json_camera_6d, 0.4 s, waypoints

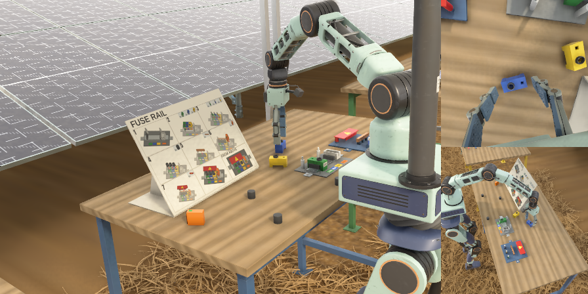R 217 -42 1865, 7 94 32, -33 33 -89, 80. Base. Camera 1491, -8 -94 -32
{"arm": {"position": [0.217, -0.042, 1.865], "rotation": [0.942, 0.040, -0.332, -0.326, 0.328, -0.887], "gripper": 0.080}, "base": [0.000, 0.000, 0.000]}

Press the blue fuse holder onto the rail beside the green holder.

{"arm": {"position": [0.219, -0.019, 1.873], "rotation": [0.944, 0.038, -0.326, -0.320, 0.330, -0.888], "gripper": 0.080}, "base": [0.000, 0.000, 0.000]}
